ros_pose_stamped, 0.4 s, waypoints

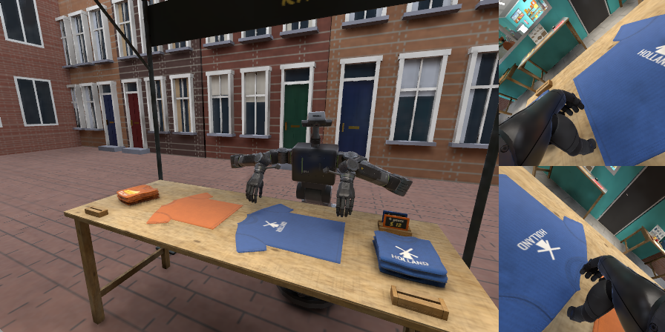R 519 -221 92, 0 0 -100, 100 0 0, 67, tips 15 5 124, 21 88 126, 4 87 125, -12 87 122, -27 87 109. L 522 206 99, 0 0 -100, -100 0 0, 63, tips 15 -8 124, 21 -86 125, 4 -87 125, -12 -87 122, -28 -88 109. Base. Camera 1614 242 545, -88 -41 -22, -42 91 0
right_pose: {position: {x: 0.5190, y: -0.2208, z: 0.0921}, orientation: {x: -0.707, y: -0.707, z: 0.001, w: 0.001}}
right_gripper: {position: 0.0674}
right_thumb: {thumb_x: 0.0151, thumb_y: 0.0055, thumb_z: 0.1245}
right_index: {index_x: 0.0210, index_y: 0.0885, index_z: 0.1256}
right_middle: {middle_x: 0.0041, middle_y: 0.0872, middle_z: 0.1254}
right_ring: {ring_x: -0.0123, ring_y: 0.0871, ring_z: 0.1216}
right_little: {little_x: -0.0273, little_y: 0.0866, little_z: 0.1090}
left_pose: {position: {x: 0.5216, y: 0.2064, z: 0.0985}, orientation: {x: 0.707, y: -0.707, z: -0.001, w: 0.001}}
left_gripper: {position: 0.0631}
left_thumb: {thumb_x: 0.0154, thumb_y: -0.0082, thumb_z: 0.1244}
left_index: {index_x: 0.0208, index_y: -0.0857, index_z: 0.1254}
left_middle: {middle_x: 0.0042, middle_y: -0.0870, middle_z: 0.1252}
left_ring: {ring_x: -0.0123, ring_y: -0.0867, ring_z: 0.1215}
left_little: {little_x: -0.0277, little_y: -0.0884, little_z: 0.1091}
base: {forward: 0.0000, left: 0.0000, turn_left: 0.000}

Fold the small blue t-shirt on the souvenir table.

right_pose: {position: {x: 0.5188, y: -0.2213, z: 0.0511}, orientation: {x: -0.707, y: -0.707, z: 0.001, w: 0.000}}
right_gripper: {position: 0.0569}
right_thumb: {thumb_x: 0.0151, thumb_y: 0.0084, thumb_z: 0.1244}
right_index: {index_x: 0.0209, index_y: 0.0846, index_z: 0.1256}
right_middle: {middle_x: 0.0041, middle_y: 0.0839, middle_z: 0.1254}
right_ring: {ring_x: -0.0123, ring_y: 0.0853, ring_z: 0.1216}
right_little: {little_x: -0.0274, little_y: 0.0864, little_z: 0.1087}
left_pose: {position: {x: 0.5212, y: 0.2067, z: 0.0536}, orientation: {x: 0.707, y: -0.707, z: 0.000, w: 0.001}}
left_gripper: {position: 0.0600}
left_thumb: {thumb_x: 0.0154, thumb_y: -0.0092, thumb_z: 0.1244}
left_index: {index_x: 0.0208, index_y: -0.0839, index_z: 0.1254}
left_middle: {middle_x: 0.0042, middle_y: -0.0844, middle_z: 0.1252}
left_ring: {ring_x: -0.0123, ring_y: -0.0848, ring_z: 0.1215}
left_little: {little_x: -0.0276, little_y: -0.0870, little_z: 0.1096}
base: {forward: -0.0006, left: 0.0000, turn_left: 0.000}
